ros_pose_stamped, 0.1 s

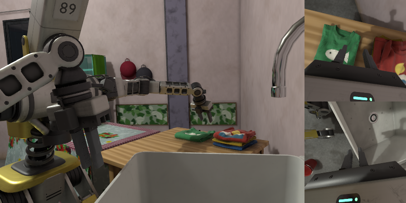R 391 -169 233, 12 12 -99, 98 17 14, 18. L 227 818 118, 3 52 -85, 99 -15 -6, 49. Base. Camera 752 -482 400, -56 82 -12, 83 56 -5
right_pose: {position: {x: 0.3905, y: -0.1690, z: 0.2333}, orientation: {x: 0.638, y: 0.765, z: 0.084, w: 0.008}}
right_gripper: {position: 0.0184}
left_pose: {position: {x: 0.2273, y: 0.8181, z: 0.1181}, orientation: {x: -0.736, y: -0.621, z: -0.187, w: 0.197}}
left_gripper: {position: 0.0487}
base: {forward: 0.0000, left: 0.0000, turn_left: 0.000}

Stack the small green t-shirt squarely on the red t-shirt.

right_pose: {position: {x: 0.3904, y: -0.1693, z: 0.2333}, orientation: {x: 0.638, y: 0.765, z: 0.084, w: 0.008}}
left_pose: {position: {x: 0.2263, y: 0.8197, z: 0.1059}, orientation: {x: -0.736, y: -0.620, z: -0.187, w: 0.196}}
